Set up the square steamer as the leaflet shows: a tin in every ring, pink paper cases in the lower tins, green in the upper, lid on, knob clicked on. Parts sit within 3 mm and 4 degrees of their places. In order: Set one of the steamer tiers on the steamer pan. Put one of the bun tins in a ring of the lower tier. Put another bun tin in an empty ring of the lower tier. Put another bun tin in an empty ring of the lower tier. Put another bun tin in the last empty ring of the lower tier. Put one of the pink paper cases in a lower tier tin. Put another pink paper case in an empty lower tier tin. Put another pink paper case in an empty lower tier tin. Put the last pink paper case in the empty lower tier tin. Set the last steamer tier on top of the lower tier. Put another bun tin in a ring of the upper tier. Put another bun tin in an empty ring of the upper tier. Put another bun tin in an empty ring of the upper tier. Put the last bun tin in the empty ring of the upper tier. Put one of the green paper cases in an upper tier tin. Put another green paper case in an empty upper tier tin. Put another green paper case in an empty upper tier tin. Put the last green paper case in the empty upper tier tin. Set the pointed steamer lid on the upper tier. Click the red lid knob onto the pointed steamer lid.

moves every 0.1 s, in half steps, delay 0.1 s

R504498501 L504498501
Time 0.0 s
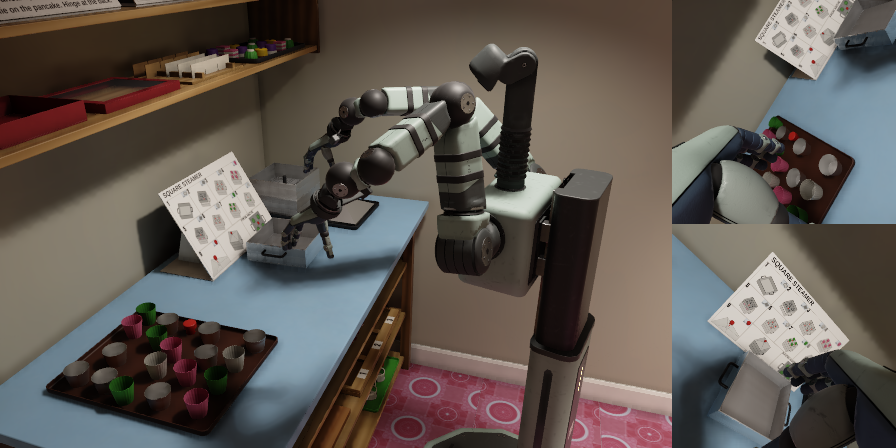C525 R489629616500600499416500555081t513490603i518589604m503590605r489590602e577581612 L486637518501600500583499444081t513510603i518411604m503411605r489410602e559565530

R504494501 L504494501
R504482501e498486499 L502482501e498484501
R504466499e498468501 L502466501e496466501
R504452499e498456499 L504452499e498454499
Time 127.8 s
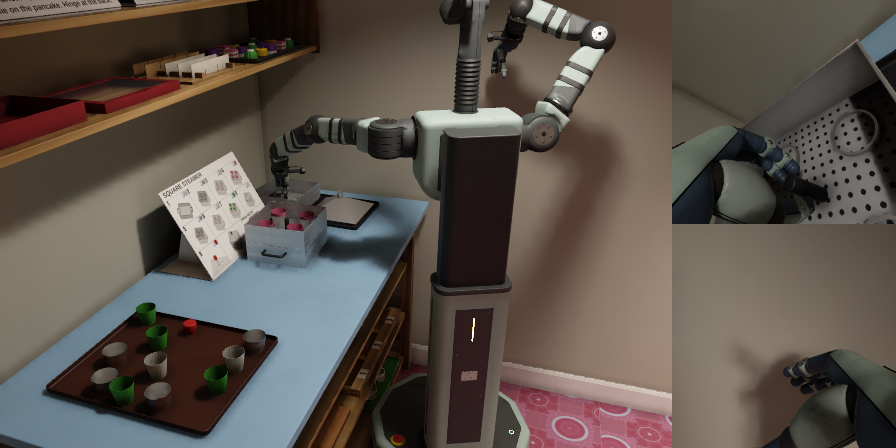C525 R632584722500600500492500600081t513490603i518589604m503590605r489590602e681552657 L448700762500600504509504401019t513476605i520445605m505445605r491466555e486618688

Lt500495500i500505500m500505500
Lt500495500i500505500m500505500
Lt500495500i500501500m500505500
Lt500497499i500502499m500501499
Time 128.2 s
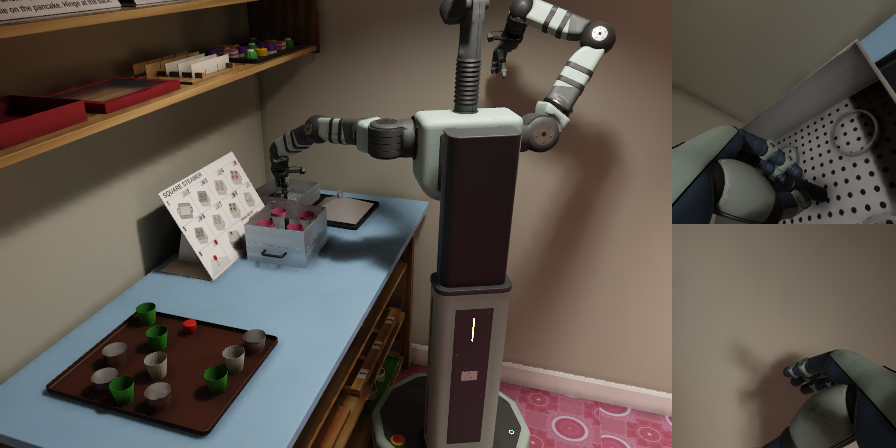C525 R632584722500600500492500600081t513490603i518589604m503590605r489590602e681552657 L448700762500600504509504401009t513471605i520450606m505451606r491466555e486618688

Lt501492497i499505498m500502498r500500499
Lt501490496i499506498m500504498r500500497
hold
Li499506498
L502494499r500500498
L502490499r500500498
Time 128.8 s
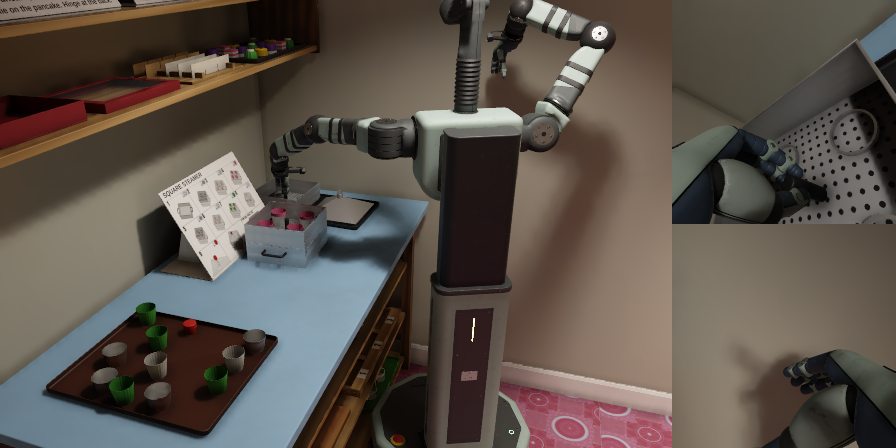C525 R632584722500600500492500600081t513490603i518589604m503590605r489590602e681552657 L448700762500600504509504400007t513470604i520450605m506451605r491466553e486618688

L502488499
L502482499t501490497m499504498r500500498
L503478497t501488496i498507498m499505497r500500498
L505470497t501487496m499506497r500499498
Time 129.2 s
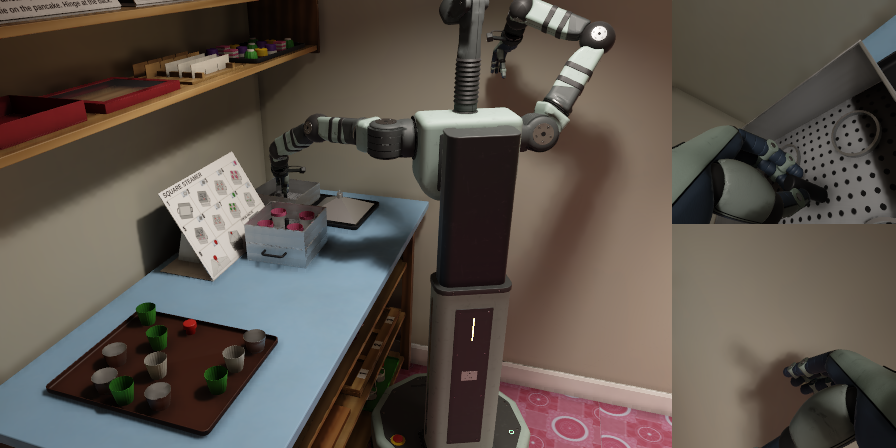C525 R631584722500600500492500600081t513490603i518589604m503590605r489590602e681552657 L448699762500600504509504400007t513470604i520450605m505451605r491466550e486616688

L503460497i498508497r500499498
L510452495m500505498
L522448490t501487495r500499499
L541446481r500499499
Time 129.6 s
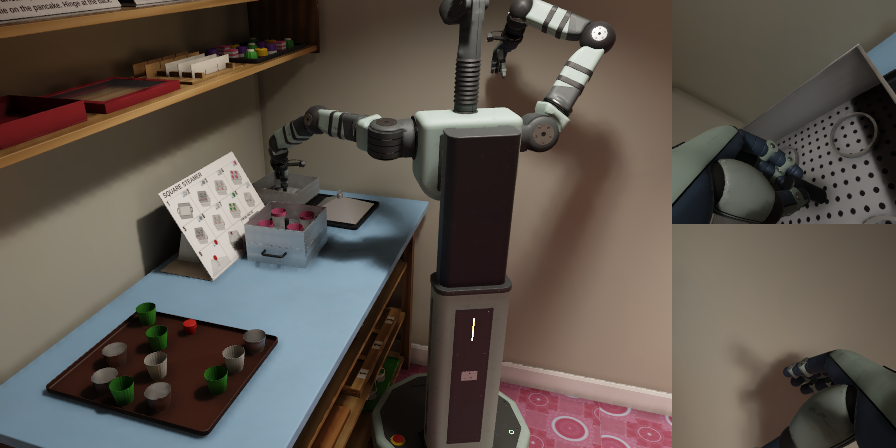C525 R632584722500600500492500600081t513490603i518589604m503590605r489590602e681552657 L448693762500600504509504401006t513470605i520450605m504452605r491465548e486609689

L560444474
L572442467
L577442464
L578444462
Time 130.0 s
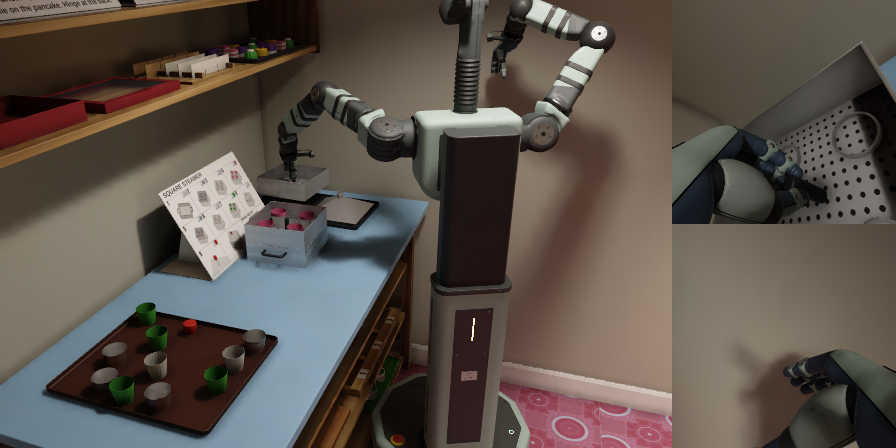C525 R632584722500600500492500600081t513490603i518589604m503590605r489590602e681552657 L459682757500600505509505401006t513469604i520450605m505452605r491464547e493590690

L577444464
L577444464
L575446465
L568452468
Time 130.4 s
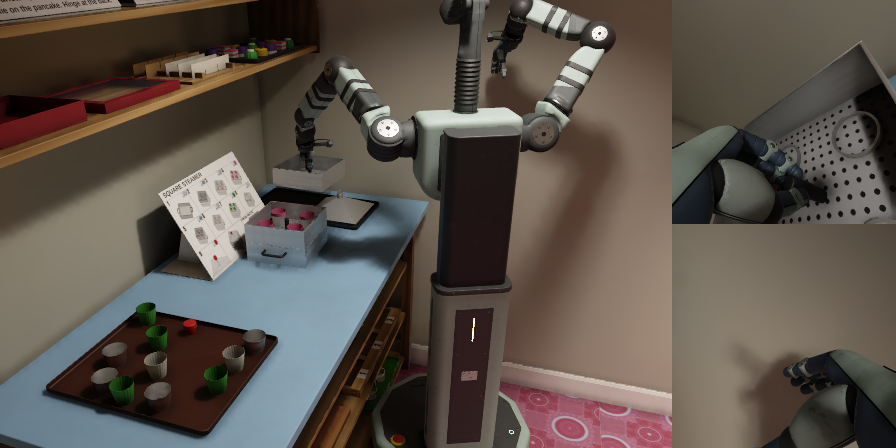C525 R632584722500600500492500600081t513490603i518589604m503590605r489590602e681552657 L475671750500600505509505401006t512469604i520450605m505452605r491464547e504572688

L562456472
L553462476
L543466479
L534472483
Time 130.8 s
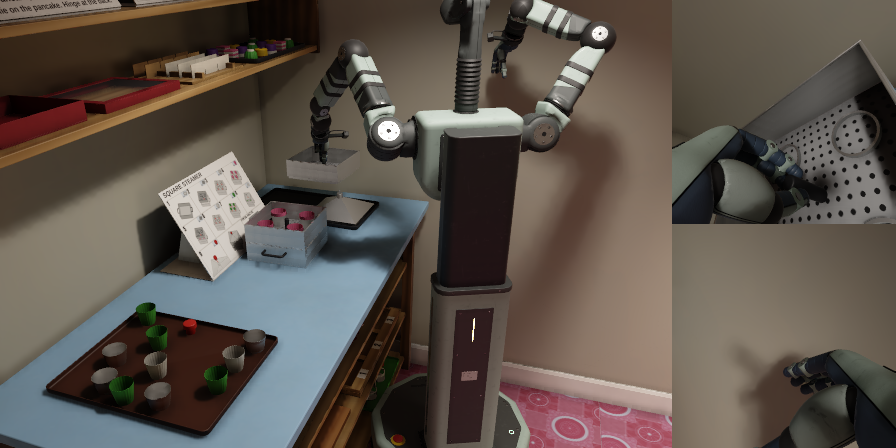C525 R632584722500600500492500600081t513490603i518589604m503590605r489590602e681552657 L488662745500600505509505401006t512469604i520450605m505452605r491464547e514561683

L527478487
L517486490
hold
hold
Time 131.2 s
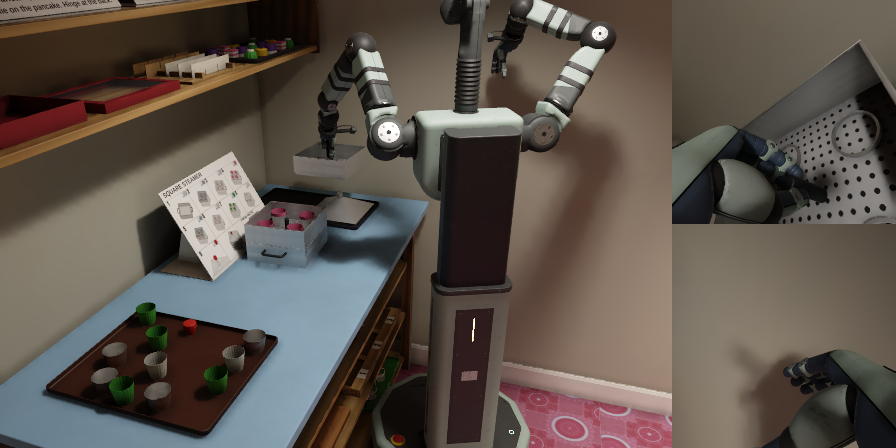C525 R632584722500600500492500600081t513490603i518589604m503590605r489590602e681552657 L494658742500600504509504400006t512469604i520450605m505452605r491464547e519557680

hold
L501496498
hold
B495503503
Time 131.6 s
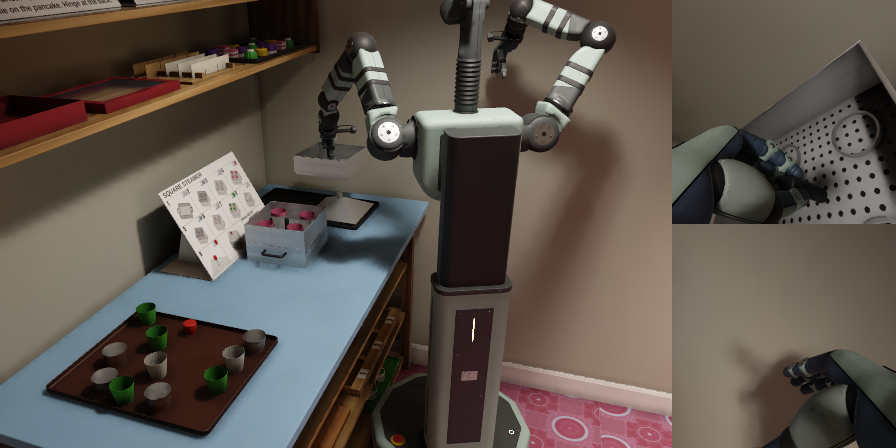C525 R632584722500600500492500600081t513490603i518589604m503590605r489590602e681552657 L494658742500600504509504400006t512469604i520450605m505452605r491464547e519557680

B490507507
B488508508
hold
hold
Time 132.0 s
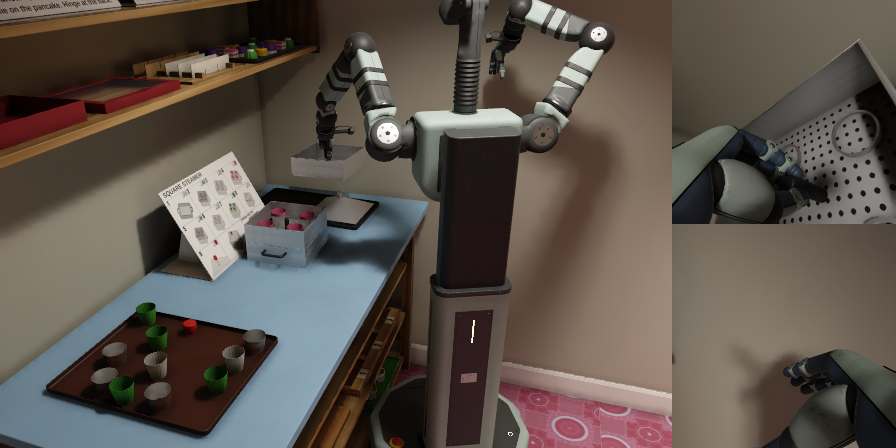C525 R628584718500600500491500600081t513490603i518589604m503590605r489590602e678552654 L490658737500600504511504401006t512469604i520450605m505452605r491464547e516557675

B500500500
B499501501
B497502502
B496503502
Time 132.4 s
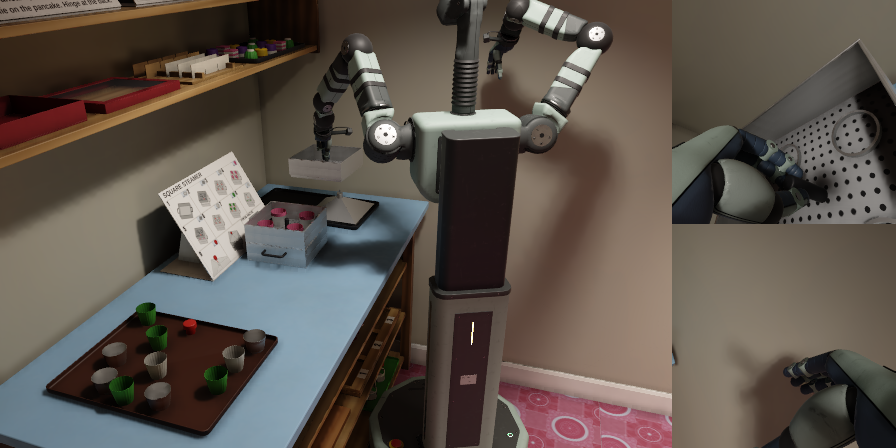C525 R628585720500600499491501600081t513490603i518589604m503590605r489590602e677552654 L490659737500600504511504401006t512469604i520450605m505452605r491464547e516557674

B495503503
B495503503
B494504504
B494505504
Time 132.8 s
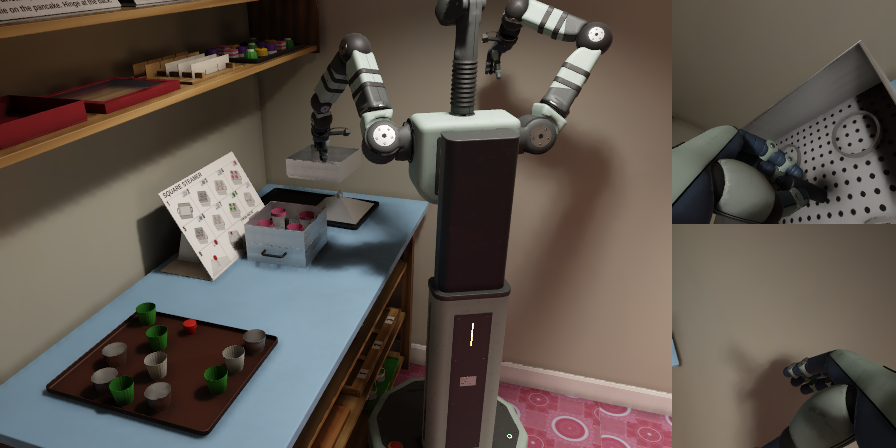C525 R625584716500600500490500599081t513490603i518589604m503590605r489590602e676552653 L487658733500600504512505401006t512469604i520450605m505452605r491464547e514557672

B493505505
B493505505
B492505505
B491505505
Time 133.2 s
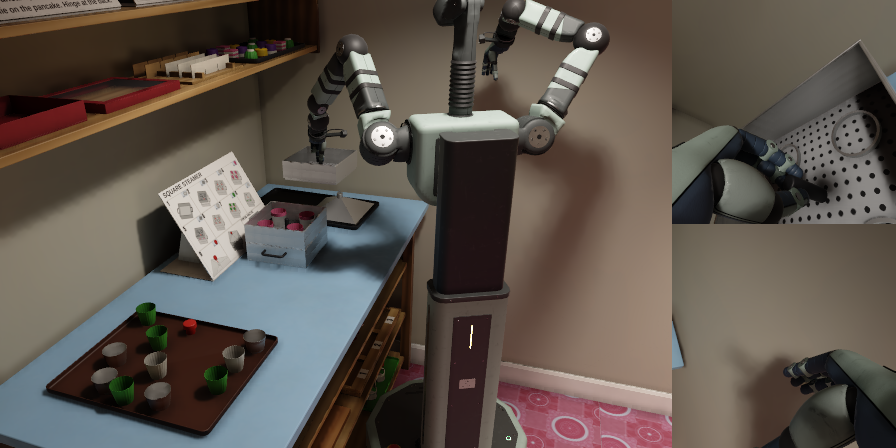C525 R623584715500600499488501599081t513490603i518589604m503590605r489590602e674552651 L484658730500600504513504401006t512469604i520450605m505452605r491464547e512557668

B491505506
B491506506
B491506506
B491506506
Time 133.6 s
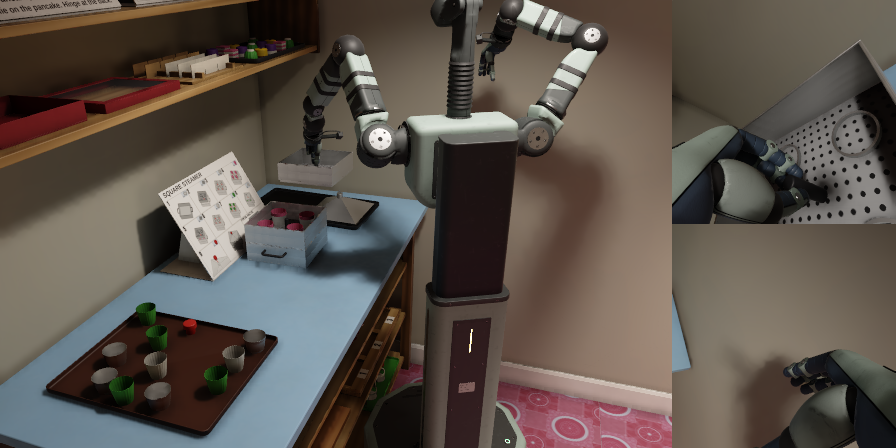C525 R619584711500600500487500599081t513490603i518589604m503590605r489590602e671552649 L481658724499600504514504401006t512469604i520450605m505452605r491464547e509557663

B491506506
B491507506
B491507506
B491506506
